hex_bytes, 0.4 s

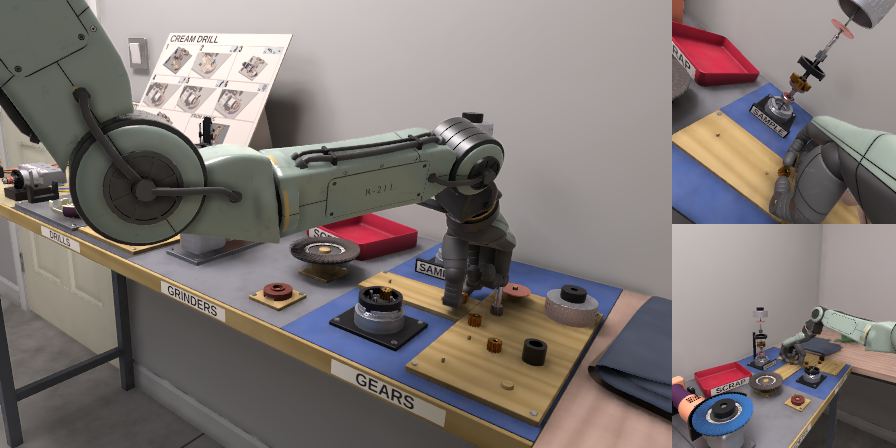R 200 323 686, 0 100 0, 58 0 82, 8, tips 22 37 129, 24 75 131, 8 52 89, -13 48 79. Base. Camera 324, 1 30 95, 100 -5 0

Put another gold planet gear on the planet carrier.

800800800800800800F8980183780F8027E880C7F380080D800800800800800800
